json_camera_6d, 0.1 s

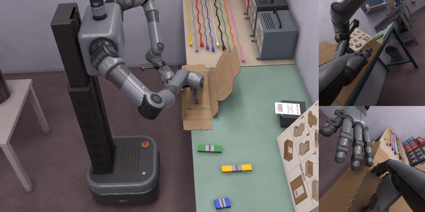R 197 -65 2012, 19 69 70, 3 -72 70, 96, tips 16 -14 121, 29 107 123, 6 109 124, -18 107 121. L 61 -85 2071, 27 86 44, -54 -24 80, 28, tips 59 -103 74, 33 -142 97, 6 -153 101, -23 -151 88. Base. Camera 2181, -7 -72 -69
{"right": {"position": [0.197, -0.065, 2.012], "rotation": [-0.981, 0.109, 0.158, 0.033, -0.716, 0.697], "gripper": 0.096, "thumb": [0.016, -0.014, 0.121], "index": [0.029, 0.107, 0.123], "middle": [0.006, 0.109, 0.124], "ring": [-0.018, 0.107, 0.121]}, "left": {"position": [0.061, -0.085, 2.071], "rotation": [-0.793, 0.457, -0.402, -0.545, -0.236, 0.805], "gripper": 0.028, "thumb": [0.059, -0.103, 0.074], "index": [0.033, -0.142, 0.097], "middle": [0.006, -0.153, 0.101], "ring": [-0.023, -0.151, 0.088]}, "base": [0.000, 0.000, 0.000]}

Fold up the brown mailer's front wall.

{"right": {"position": [0.196, -0.058, 2.019], "rotation": [-0.984, 0.100, 0.149, 0.031, -0.720, 0.693], "gripper": 0.090, "thumb": [0.019, -0.008, 0.123], "index": [0.029, 0.107, 0.123], "middle": [0.006, 0.109, 0.124], "ring": [-0.018, 0.107, 0.121]}, "left": {"position": [0.066, -0.086, 2.075], "rotation": [-0.787, 0.461, -0.410, -0.555, -0.239, 0.797], "gripper": 0.028, "thumb": [0.058, -0.103, 0.074], "index": [0.033, -0.143, 0.096], "middle": [0.006, -0.153, 0.101], "ring": [-0.023, -0.150, 0.090]}, "base": [0.000, 0.000, 0.001]}
